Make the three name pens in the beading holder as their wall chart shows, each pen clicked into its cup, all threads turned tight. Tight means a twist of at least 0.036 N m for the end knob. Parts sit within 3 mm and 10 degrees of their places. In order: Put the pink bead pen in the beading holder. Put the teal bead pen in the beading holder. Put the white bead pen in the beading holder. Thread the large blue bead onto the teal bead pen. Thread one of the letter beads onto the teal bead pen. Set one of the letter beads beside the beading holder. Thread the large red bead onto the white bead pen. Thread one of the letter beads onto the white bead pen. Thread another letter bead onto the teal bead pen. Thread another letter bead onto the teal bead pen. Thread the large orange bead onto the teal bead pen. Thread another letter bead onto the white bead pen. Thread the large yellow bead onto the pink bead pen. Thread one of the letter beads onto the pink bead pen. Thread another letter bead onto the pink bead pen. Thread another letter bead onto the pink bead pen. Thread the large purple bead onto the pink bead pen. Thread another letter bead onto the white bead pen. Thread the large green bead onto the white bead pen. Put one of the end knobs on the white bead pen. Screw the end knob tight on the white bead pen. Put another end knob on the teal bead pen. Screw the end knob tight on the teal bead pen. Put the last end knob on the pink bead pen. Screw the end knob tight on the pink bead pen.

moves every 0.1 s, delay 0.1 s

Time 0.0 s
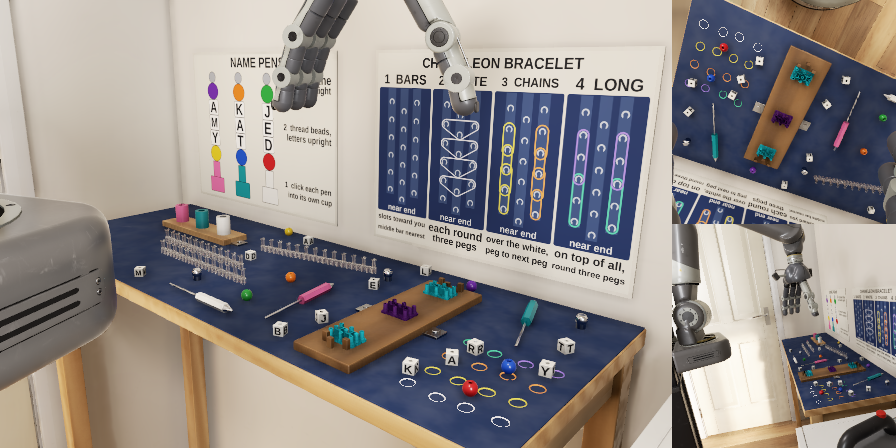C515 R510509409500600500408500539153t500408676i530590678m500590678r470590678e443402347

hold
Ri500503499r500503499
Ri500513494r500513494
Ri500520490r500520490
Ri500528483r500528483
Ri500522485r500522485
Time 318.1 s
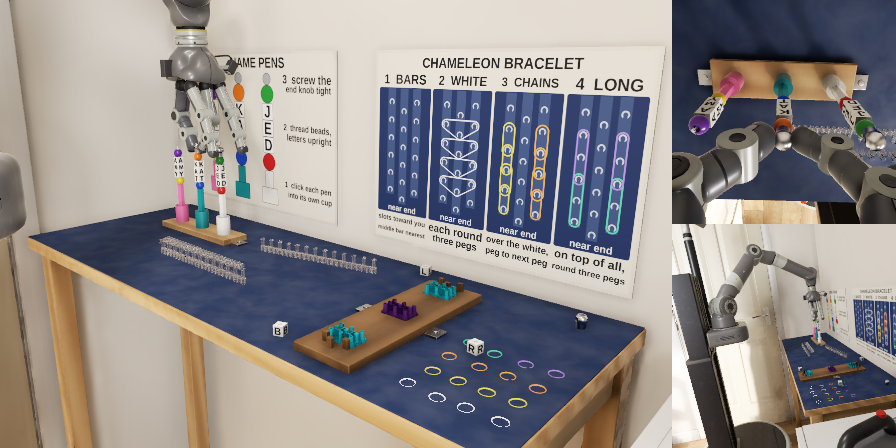C515 R434539544500600500564500423010t500482676i530599675m500515678r470594676e388429467

R499499499500554500500
R499499500500555500500e479512509
R499499500500555500500
R499499500500554500500
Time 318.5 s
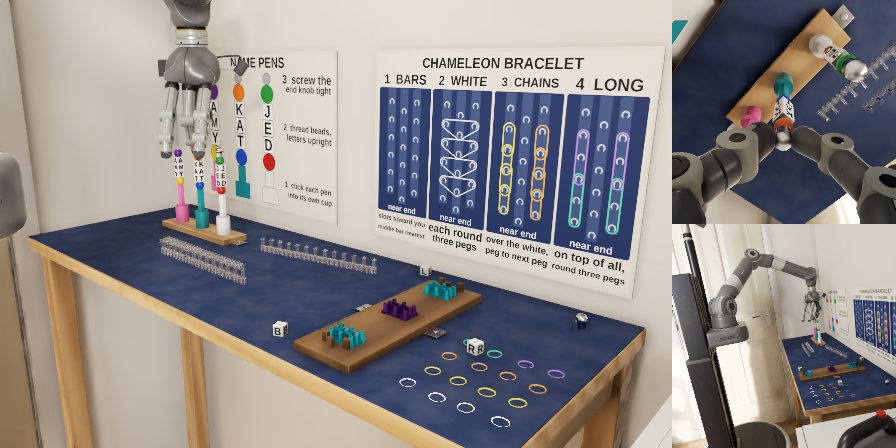C515 R434539544499600500484500401010t500482676i530599675m500515678r470594676e379433470

R500499500500554500500
R500499500499545500500
R499499500499534500500e480520510
R499499500500519500500
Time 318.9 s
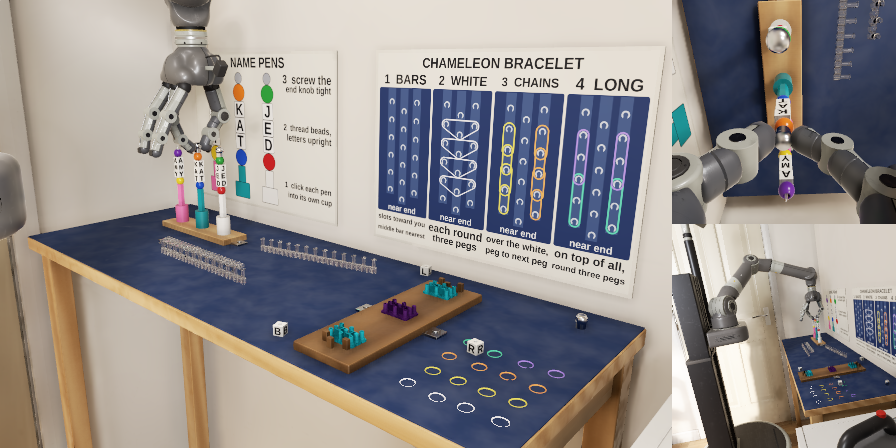C515 R434539544499600500421499438010t500482676i530599675m500515678r470594676e371440474

hold
hold
hold
R500500500500500500500t500508497m500489496e496505502
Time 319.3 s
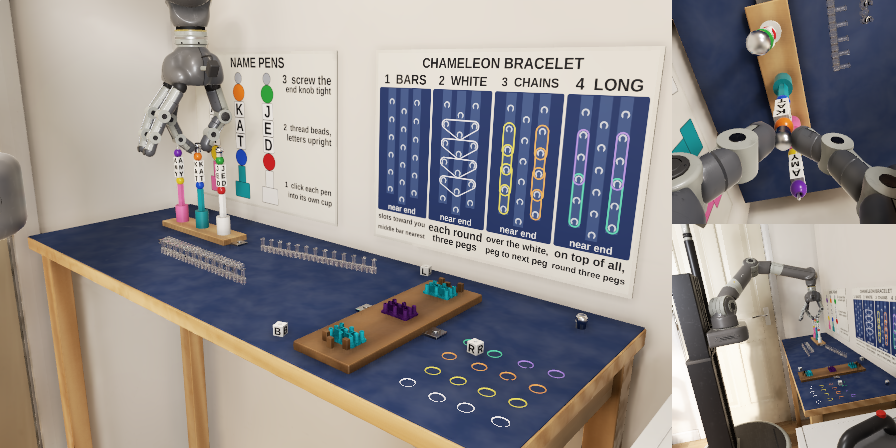C515 R433539544499600500415500447010t500482676i530599675m500515678r470594676e367444475

Rt500503499m500496499e494507503
Rt500499500m500501500
R500498499500498500500t500498500m500502500e496504501
R500492499500487500500t500497500m500503500
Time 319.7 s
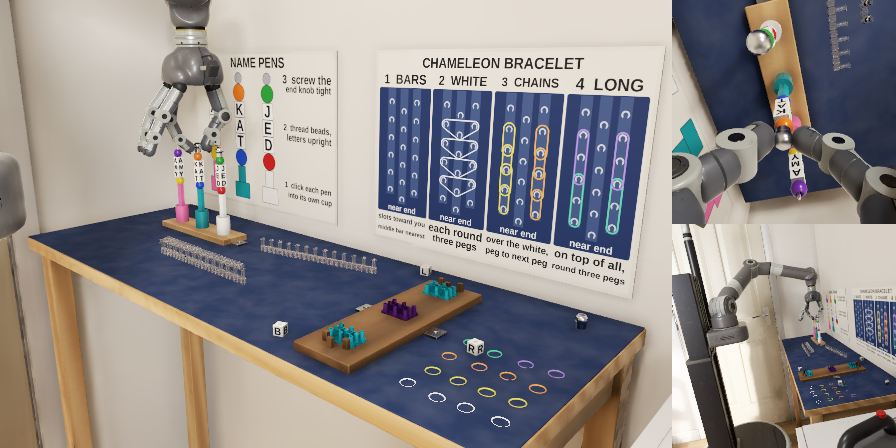C515 R434539544499600500415500447013t500481676i530599675m500516678r470594676e366445476

R499487500500474500500t500496500m500503500
R501486499500461500500i500503498m500503500r500504498
R501489499500451500500i500514491m500503500r500515493
R501493500500446500500i500519487r500522488
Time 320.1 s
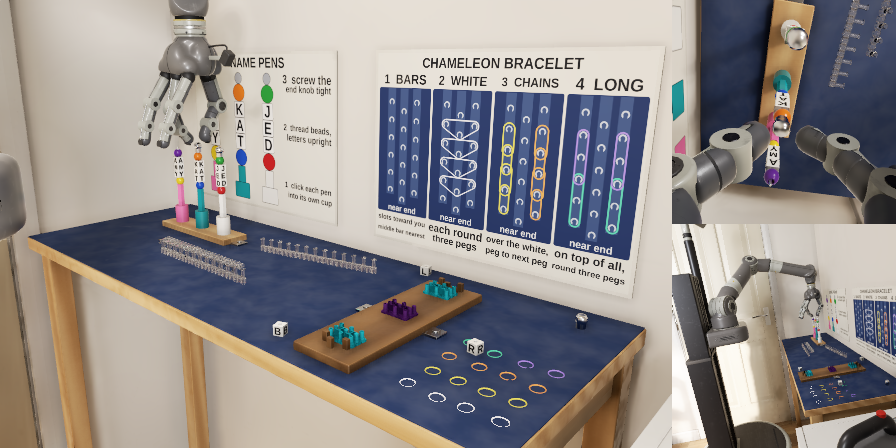C515 R434534544500600500449500414019t500477676i530601674m500519678r470596675e369441474

R501497500500446500500i500518487r500519488
R501499500500446500500i500512490r500515489
R500500500500446500500i500508494r500510492
R499499499500447500500
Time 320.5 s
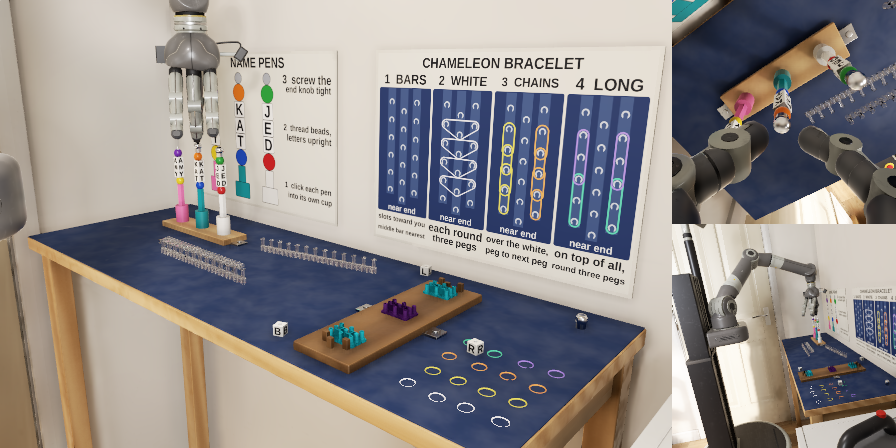C515 R434533544500600499530499405022t500476676i530621660m500521678r470619661e377433469

R498499498500447500500i500502498r500504497
R497500496500446501500
R495500495500446501500i500501499
R494499494501447500500i500503497
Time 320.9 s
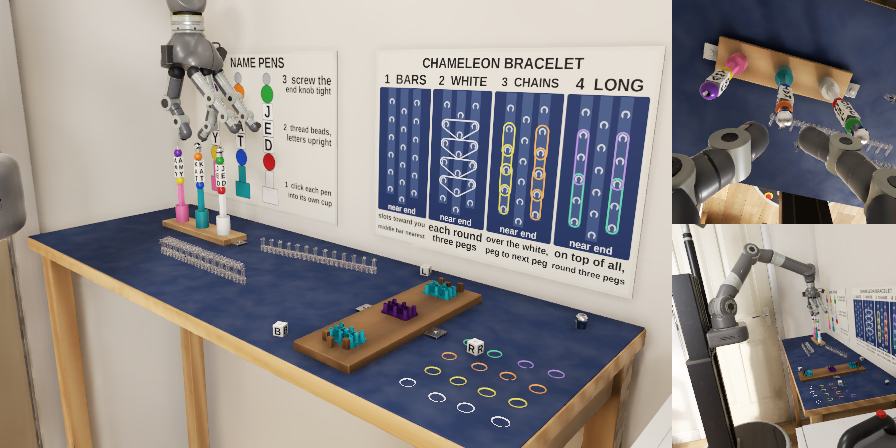C515 R433533543500600499591500458022t500476676i530621661m500521678r470625657e385428465

R493499493500447500500i500503497
R495499495500447500500i500505496
R498500498500446500500i500503497e511495494
R500500500500446500500
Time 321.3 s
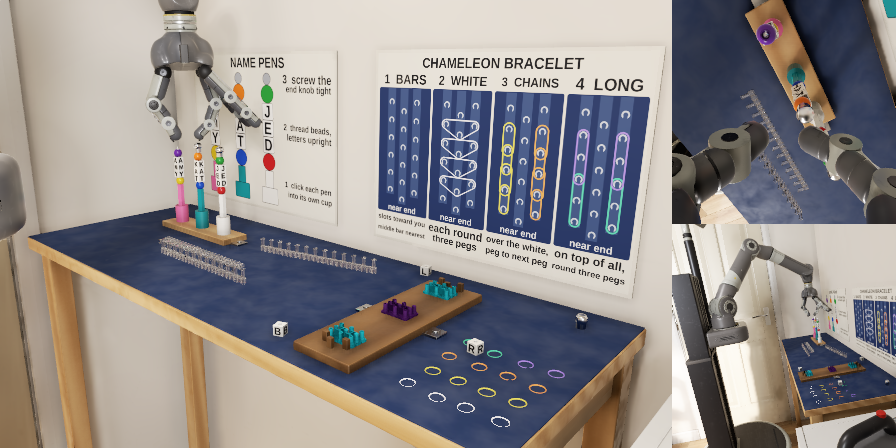C515 R430533540501600500592499539022t500476676i530621660m500521678r470625657e391423459

R500500500499447500500i500504496
R500500500499447500500i500503497
R500500501500447501500
R503499503500447501500
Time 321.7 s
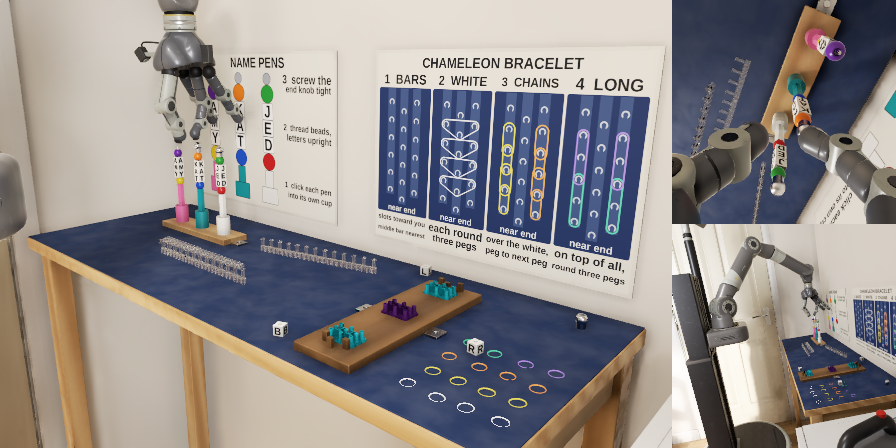C515 R430533541501600500533500594022t500476676i530620661m500521678r470625657e396422457

R506499506500448500500i500503497
R506500506500449500500
R504500504500450500500i500503497
R504500504500449500500i500503497
